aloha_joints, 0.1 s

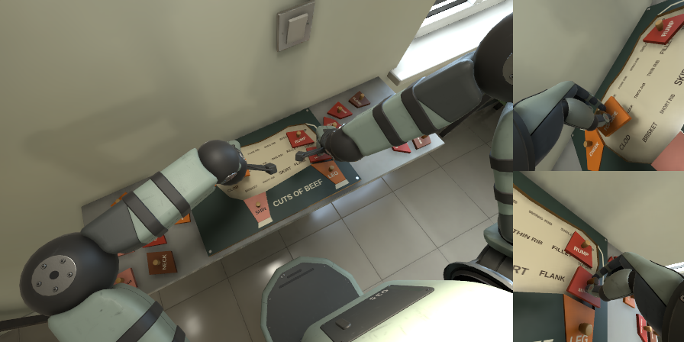R joints 137 2 27 123 43 10 40, 474 -173 45, -3 0 -100, 88 -47 -3, 3, tips 12 28 105, 13 51 105, 6 37 60, -9 34 54. L joints 109 26 76 107 66 19 -24, 522 63 82, -2 1 -100, -97 23 2, 2, tips 12 -28 105, 14 -47 105, 6 -37 60, -8 -34 54. Torso joints 727. Base. Camera 231 108 649, 40 -13 -91, -44 -90 -6
[1.897, 0.453, 1.323, 1.865, 1.150, 0.331, -0.418, 0.02, 0.012, -0.028, 0.105, 0.014, -0.047, 0.105, 0.006, -0.037, 0.060, -0.008, -0.034, 0.054, 2.400, 0.026, 0.463, 2.141, 0.750, 0.166, 0.692, 0.04, 0.012, 0.028, 0.105, 0.013, 0.051, 0.105, 0.006, 0.037, 0.060, -0.009, 0.034, 0.054, 0.727, 0.000, 0.000, 0.000]

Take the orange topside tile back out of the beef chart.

[1.897, 0.453, 1.323, 1.865, 1.150, 0.331, -0.418, 0.00, 0.012, -0.029, 0.104, 0.014, -0.047, 0.105, 0.005, -0.037, 0.060, -0.008, -0.034, 0.054, 2.394, 0.040, 0.461, 2.123, 0.738, 0.134, 0.675, 0.00, 0.013, 0.031, 0.104, 0.013, 0.048, 0.105, 0.006, 0.037, 0.060, -0.009, 0.034, 0.053, 0.727, 0.000, 0.000, 0.000]
